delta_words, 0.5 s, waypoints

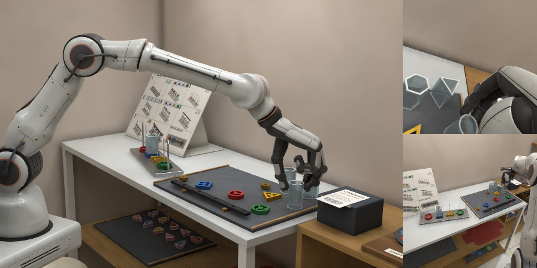R 256 472 1390, 3 100 0, 99 -3 12, 36, tips 21 34 176, 34 91 179, 9 92 178, -14 57 94, -30 56 84. Base. Camera 1350, 0 24 97, 100 0 0

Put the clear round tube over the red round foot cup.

R left 6 up 69 away 7 close 17t501511499i499493498m500498499r500500493l501502493 B500499500
